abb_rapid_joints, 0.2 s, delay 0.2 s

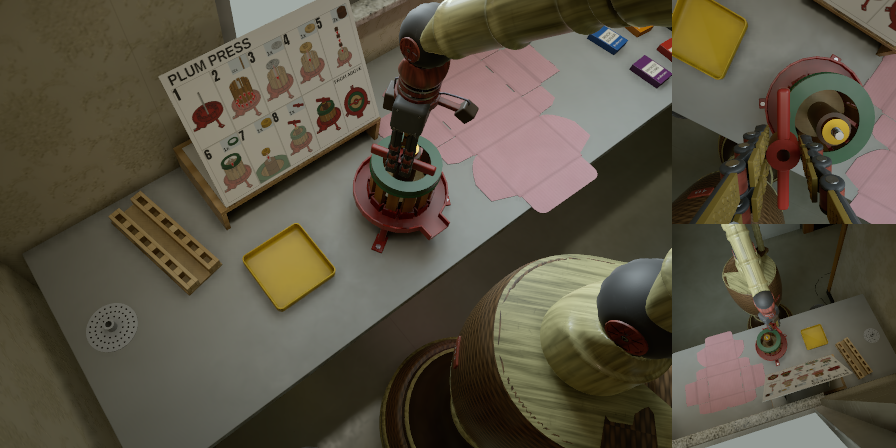R joints 36 -2 25 113 0 44 -27, 382 -259 1063, 0 0 -100, -16 -99 0, 30. Torso joints 266. Base. Camera 399 301 1831, 8 -46 -88, -98 -21 2
MoveAbsJ [36.3,-2.4,25.4,113.1,-0.2,43.9,-27.0], vmax, fine, tool0;
g_MoveTo 29.8;
Set_torso [266.3];
Set_base [0.0,0.0,0.0];

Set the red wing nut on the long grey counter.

MoveAbsJ [25.7,-3.3,28.3,117.5,-0.1,37.6,-33.6], vmax, fine, tool0;
g_MoveTo 20.1;
Set_torso [269.1];
Set_base [0.0,-0.2,0.0];
